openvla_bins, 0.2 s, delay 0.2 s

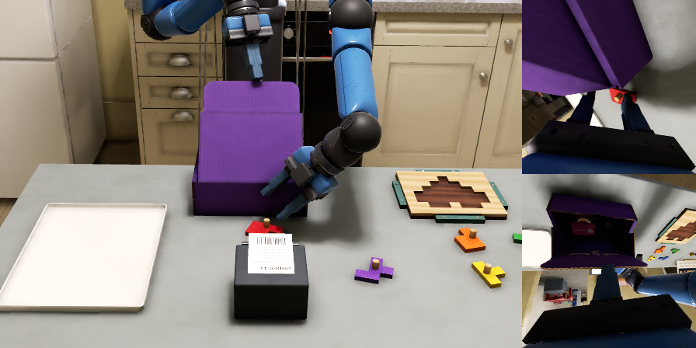R -10 -209 1362, 20 97 -13, 94 -16 30, 0. L 31 55 1285, -67 59 45, 53 81 -26, 47. Base. Camera 737, 1 -87 -49

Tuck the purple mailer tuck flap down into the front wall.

128 136 140 125 128 127 0 128 128 128 128 128 128 129 128 128 128
